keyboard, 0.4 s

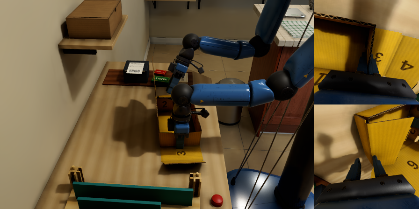R 54 664 1057, -40 83 -39, 4 -40 -91, 36. L 81 740 797, 0 100 0, 4 0 -100, 6. Base. Camera 755, 0 57 82, 100 0 0

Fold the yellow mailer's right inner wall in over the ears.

R> d5 f1 s32 i2 e4 j8 z5 L> x6
